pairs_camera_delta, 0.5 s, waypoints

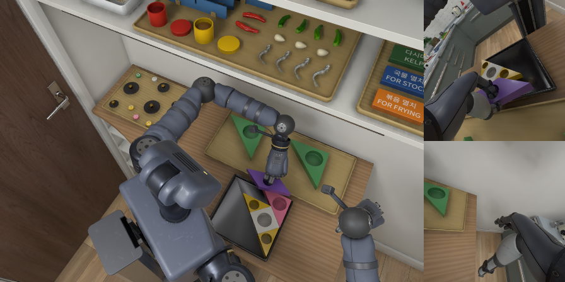R 425 233 970, 3 51 86, 84 -48 26, 96, tips 15 -12 123, 21 106 124, 4 106 125, -13 107 122, -28 104 102. L 216 130 1219, 4 51 86, 22 -85 49, 7, tips 14 -35 124, 24 -57 125, 7 -58 125, -11 -43 56, -22 -42 51. Base. Camera 2043, -3 -51 -86

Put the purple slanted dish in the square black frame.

R: position x=+0 y=+0 z=+0 rotation rx=+0.0 ry=+0.1 rz=+0.0 thumb thumb_x=+0 thumb_y=+0 thumb_z=+0 | L: position x=-48 y=+15 z=+10 rotation rx=+0.4 ry=+7.5 rz=+14.3 grip=-7 thumb thumb_x=+1 thumb_y=-14 thumb_z=-5 index index_x=-1 index_y=+7 index_z=-2 middle middle_x=-1 middle_y=+7 middle_z=-3 ring ring_x=+0 ring_y=+0 ring_z=+0 little little_x=+1 little_y=+0 little_z=+0 | base forward=+0 left=+0 turn_left=+0.0
